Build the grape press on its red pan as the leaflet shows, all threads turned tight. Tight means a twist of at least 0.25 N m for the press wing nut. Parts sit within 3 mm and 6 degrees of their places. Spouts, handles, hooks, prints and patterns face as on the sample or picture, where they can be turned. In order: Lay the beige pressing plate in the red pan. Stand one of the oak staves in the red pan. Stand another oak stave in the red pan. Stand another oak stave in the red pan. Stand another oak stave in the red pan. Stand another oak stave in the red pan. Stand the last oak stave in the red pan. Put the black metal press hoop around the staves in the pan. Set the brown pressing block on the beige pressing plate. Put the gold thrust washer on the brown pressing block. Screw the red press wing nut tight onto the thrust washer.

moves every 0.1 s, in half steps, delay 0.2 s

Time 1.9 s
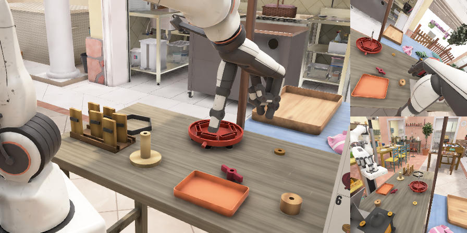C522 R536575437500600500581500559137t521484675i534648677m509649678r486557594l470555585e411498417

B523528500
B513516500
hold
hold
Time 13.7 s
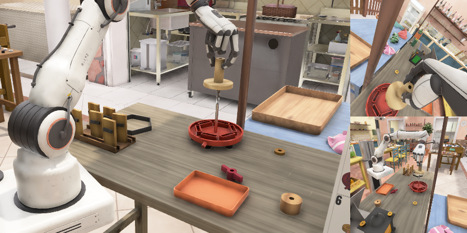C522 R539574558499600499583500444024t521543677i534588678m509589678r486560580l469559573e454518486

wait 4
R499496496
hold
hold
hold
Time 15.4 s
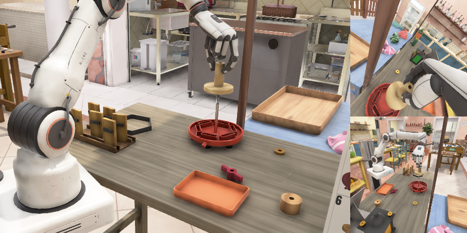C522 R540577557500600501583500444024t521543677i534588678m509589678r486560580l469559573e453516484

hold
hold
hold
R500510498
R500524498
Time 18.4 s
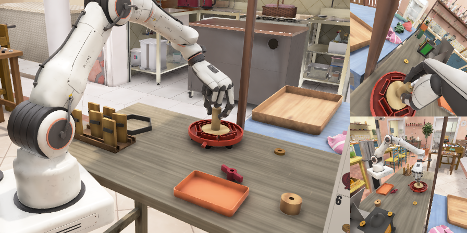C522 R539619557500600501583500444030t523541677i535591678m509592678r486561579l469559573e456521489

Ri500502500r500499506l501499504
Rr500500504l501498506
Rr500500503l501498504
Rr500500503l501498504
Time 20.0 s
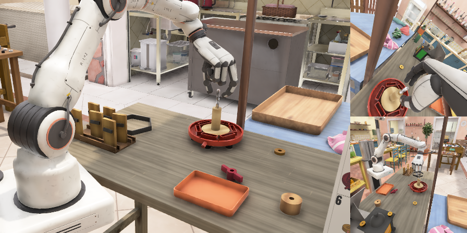C522 R539595557501600501583500444043t522535677i534599678m509598678r486557593l469555585e453517485

R411486476500542502500t500505500i500494500m500495500
R395510471498548502500t500505500i500495500m500495500
R394520469498548502500t500501500i500499500m500499500
R398522470497546504500t500506499i499496499m500497499r500500499l501501499
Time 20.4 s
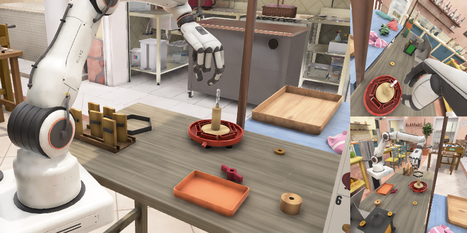C522 R525586553501600502567501426032t521539677i534592678m509593678r486557593l469555585e449514483

R396524469497548504500t500501500i500498500m500499500r500500501l501500500
R398524470497548504500t500505499i499496499m500497499r500500499l501500499
R396524469499548504500t500499500i500501500m500499500r500500501l500500501
R394524469499550506500
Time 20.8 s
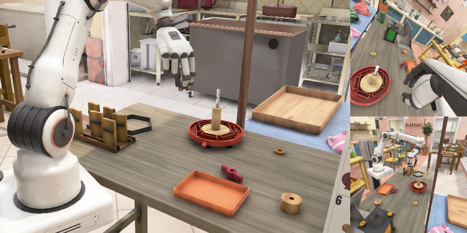C522 R503591548502600501538500408026t522543676i534589678m509591678r486557593l470556584e443511482

R396526467499550506500
R400524468497546504500
R396522467497548504500
R394524469499548504500
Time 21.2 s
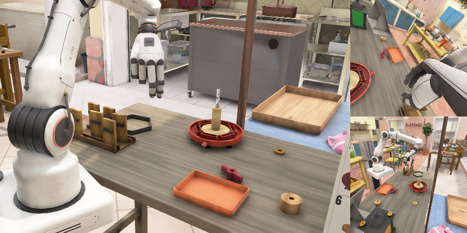C522 R481596542502600501503501400026t521543676i533590678m509590677r486557594l470556585e439509480

R398524470499548504500
R400526470499546504500
R408530471499544506500
R421532474499538506500
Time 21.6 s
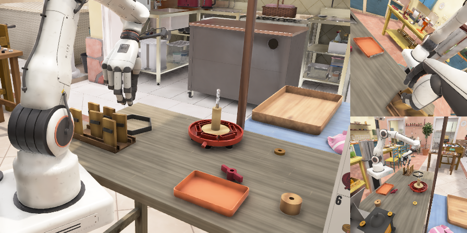C522 R459601536502600500469501405026t521543676i533590678m509590677r486557594l470556585e435506476

R441532479499528504500
R466530488502516502500
R485526493
R497516495501502504500
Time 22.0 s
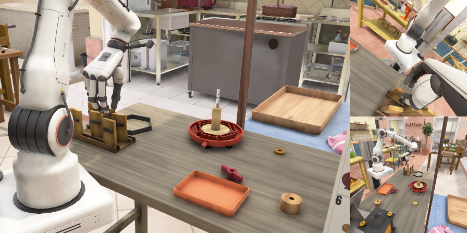C522 R444608532501600499447500415026t521543676i533590678m509590677r486557594l470556585e432504472

hold
hold
hold
R498508498
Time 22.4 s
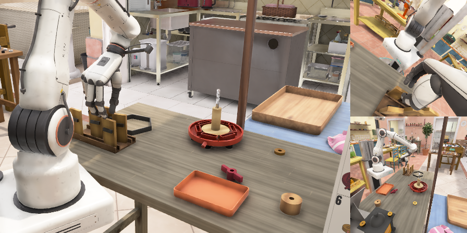C522 R443611532500600500445500416026t521543676i533590678m509590677r486557594l470556585e432504472

R498520500500502500500
R500532498
R500538498
R500532498
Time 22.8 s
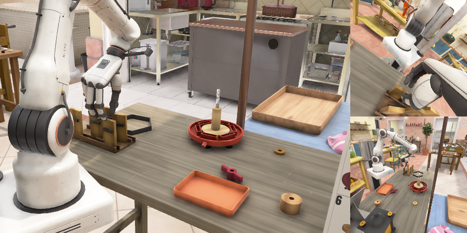C522 R443614532500600500444500417026t521543676i533590678m509590677r486557594l470556585e433505473

R500522498
R500510498
hold
hold
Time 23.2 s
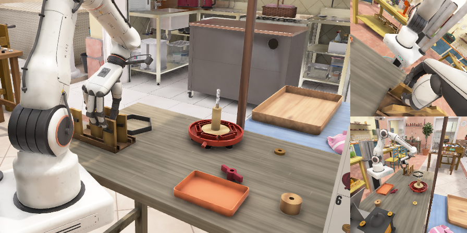C522 R443620532500600500444500417026t521543676i533590678m509590677r486557594l470556585e433506476

Rt500502500i500498500m500498500
Rt500504500i500496500m500496500
hold
Rt500503500i500496500m500496500
Rt500503500i500496500m500496500
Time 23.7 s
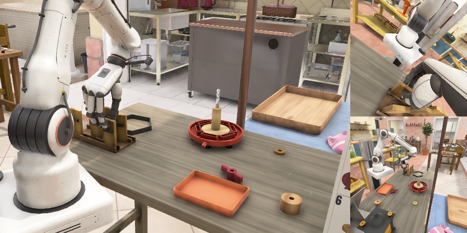C522 R443620532500600500444500417021t522545676i533587678m509587677r486557594l470556585e433506476

Rt500503500i500496500m500496500
Rt500503500i500496500m500496500
Rt500503500i500496500m500496500
Rt499503500i500495500m500496500
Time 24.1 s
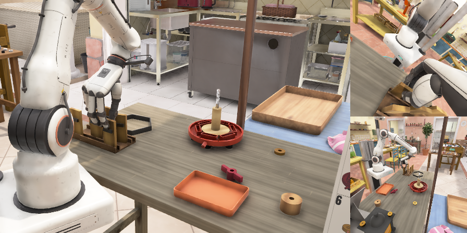C522 R443620532500600500445500417013t522549676i533583678m509582677r486557594l470556585e433506476

Rt499500500i500499500m499500500
Rt500506498i499498499m499499499r500500499l500500498
Rt501512496i499496498m499496498r500500496l501500496
Rt502515495i499494497m500494497
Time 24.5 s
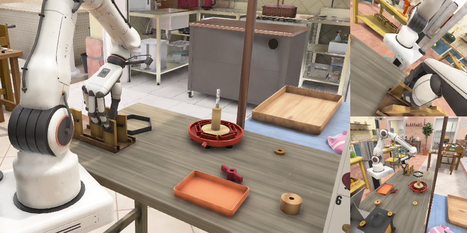C522 R443620532500600500445500417010t521549677i534580678m509580678r486557594l470556585e433506476

Rm500493497r500500496l501501496
Rt501513496i499493498r500500496l501501496
Rr500500496
Rr500501496l500501497
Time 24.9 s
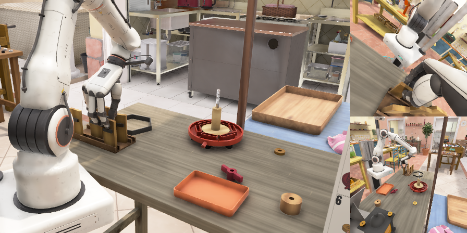C522 R443620532500600500445500417007t522552676i534580677m509580677r486557589l470556580e433506476

R500496498r499501496l500501497
R500486498
R503472496500498500500r499501496l500501497
R515456495500492500500
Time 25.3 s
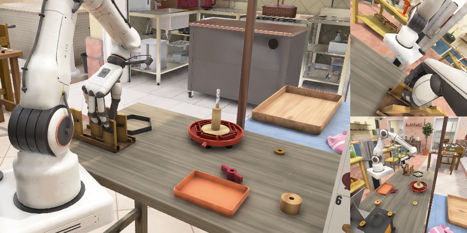C522 R443620532500600500445500417007t522551676i534580678m509580677r486558584l470558576e433506476

R532446491500484500500
R559454486500470500500r500502498l500501498
R585466479498458498500
R600480477498450498500
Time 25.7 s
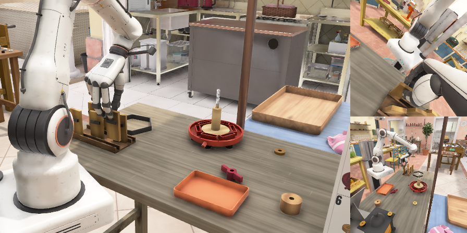C522 R448611531499600501452500412007t522551676i534580678m509580677r486559581l469559573e433504473

R606486476498446498500
R610490475498444498500
R610490475499446496500
R608490475499446496500
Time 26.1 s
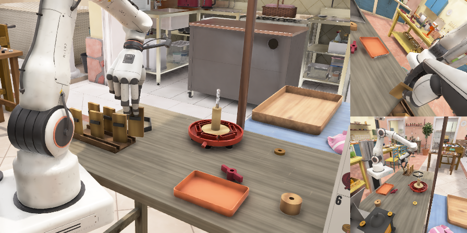C522 R469606526498600501488501401007t522551676i534580678m509580677r486560580l469560572e435504470

R608490473499444496500
R608490475499446496500
R608488477499446496500
R609488481499444496500
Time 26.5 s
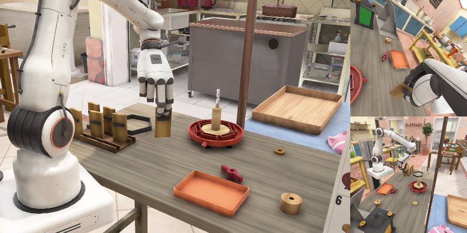C522 R492605521498600500528501404007t522551676i534580678m509580677r486560580l469560572e436502466

R610488487501442496500
R609490501501442496500
R607490515501440496500
R604488535501440496500
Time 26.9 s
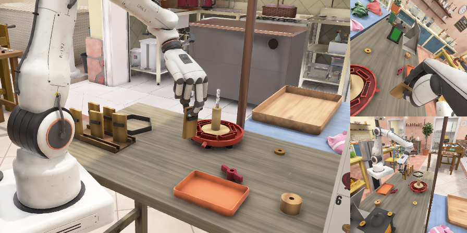C522 R515603518498600500564501424007t522551676i534580678m509580677r486560580l469560572e438501461

R593488549503444494500
R583488568503448494500
R571490580503452496500
R561494588503456496500
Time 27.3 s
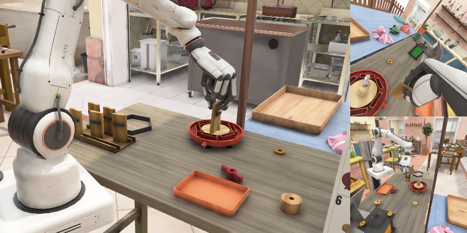C522 R537601526498600499591501458007t522551676i534580678m509580677r486560580l469560572e442502461

R555496589505460497500
R550498584505462497500
R544506575505466497500
R533522557505474497500
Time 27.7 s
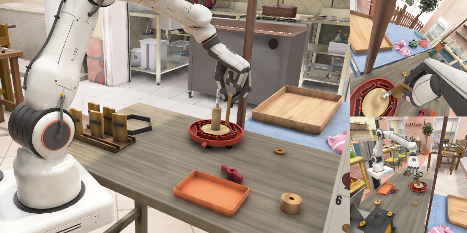C522 R550600545498600498599502488007t522551676i534580678m509580677r486560580l469560572e451507469

R522536536505484497500
R511536518505492497500
R503528507t502512496i498492497r500501499
R500514500
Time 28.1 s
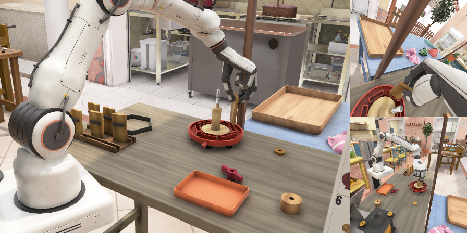C522 R557605556499600499600501505007t522551676i534580678m509580677r486560580l469560572e457513475

hold
hold
hold
R498502498500500498500
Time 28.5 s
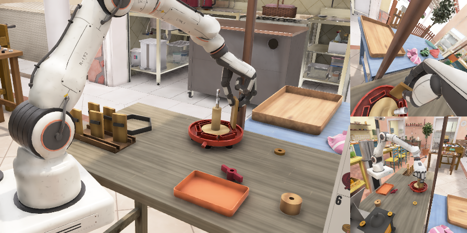C522 R557608556500600500600500505007t522551676i533579678m509580677r486561579l469560572e458513476

R498508498501498496500
R498510498
R498508498500500498500
R498506498
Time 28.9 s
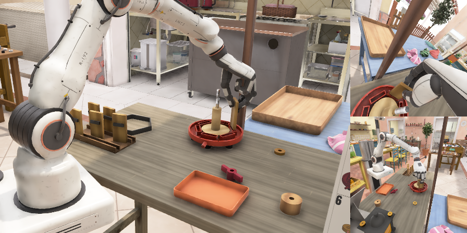C522 R557610556501600500600499506007t522551676i533579678m509580677r486561579l469560572e458513476

R498508498
R500510498
R500514498500500502500
R500514498
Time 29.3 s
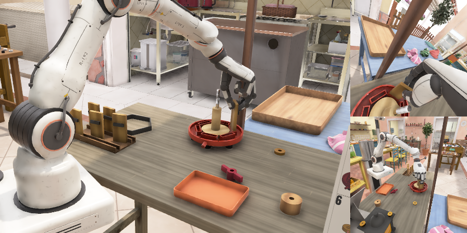C522 R557612556502600500600498506007t522551676i533579678m509580677r486561579l469560572e458514477

R502512498
R500506498
hold
hold
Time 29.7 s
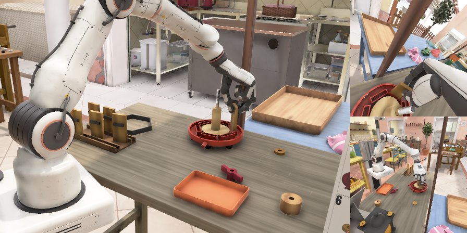C522 R557615556501600500600499506007t522551676i533579678m509580677r486561579l469560572e459515478

hold
R501498496t501506499i499496499m500497499
R503498496t501500500i500499500m500499500
Rt500499500i500501500m500501500
R500500498t500499500i500502500m500502500
Rt500499500i500503500m500503500
